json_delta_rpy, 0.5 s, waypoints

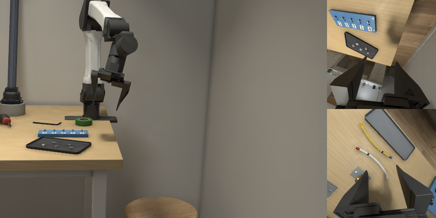R 321 -311 112, 54 14 -83, 73 -57 38, 75. L 351 332 114, 40 -25 -88, 16 97 -20, 75. Camera 1805 221 404, -96 20 -20, 19 98 6

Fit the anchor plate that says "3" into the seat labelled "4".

{"left": {"position": {"x": 10.4, "y": -16.6, "z": -1.5}, "rotation": {"roll": 1.3, "pitch": -0.2, "yaw": 2.8}, "grip": 0.79}}
